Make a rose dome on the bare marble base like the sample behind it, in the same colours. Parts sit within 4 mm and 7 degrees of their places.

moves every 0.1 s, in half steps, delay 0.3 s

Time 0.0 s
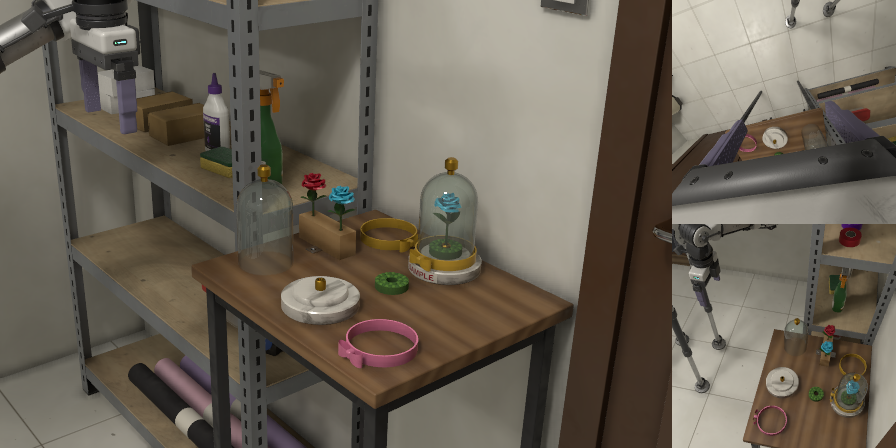C524 R425594544500600500440500580110e402565626

hold
B500499500
B500496500
B500491500
B501486499
B501481499
B501476499
B501472499
B502469499
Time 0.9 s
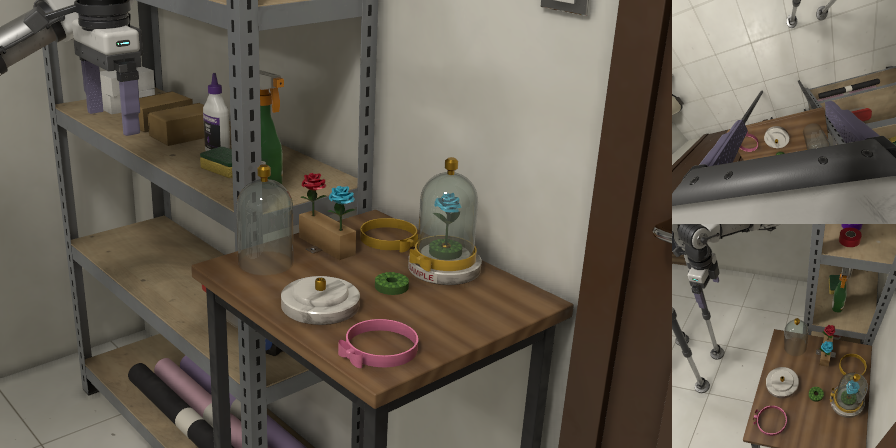C524 R427594541500600500440500580110e405565623

B502466499
B502463499
B501461499
B501458499
B502456498
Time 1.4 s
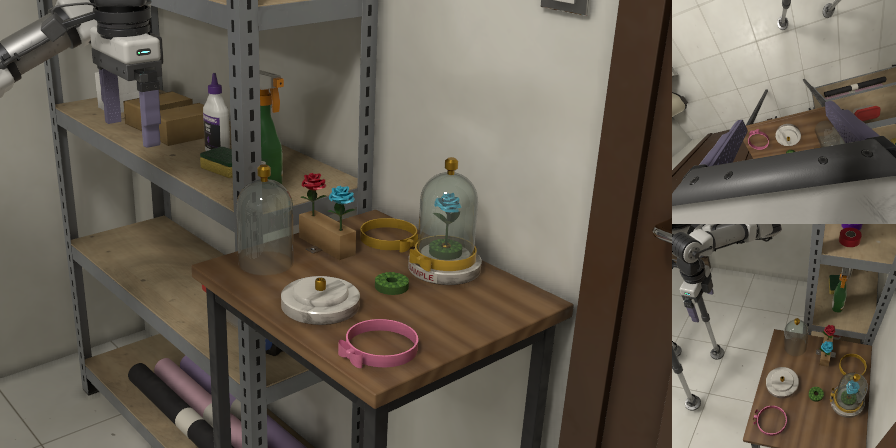C524 R436594529500600500441500581110e414565611

B502455498
B502455498
B502454499
B502455499
B502455499
